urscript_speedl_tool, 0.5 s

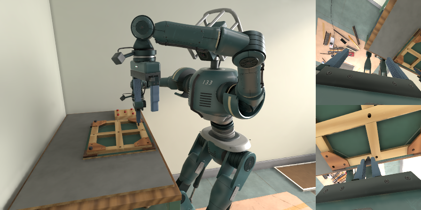R -118 414 1116, 0 100 0, -22 -1 98, 16. L -39 163 593, 0 100 0, -47 0 88, 110. Base. Camera 529, 0 28 96, 100 1 0

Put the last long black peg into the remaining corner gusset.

speedl(in_tool([-0.035, -0.238, 0.019, 0.00, 0.00, 0.00]), a=5) # right
rq_move(254) # right
speedl(in_tool([0.000, 0.000, 0.000, 0.00, 0.00, 0.00]), a=5) # left
rq_move(0) # left
set_base([0.000, 0.000, 0.000])
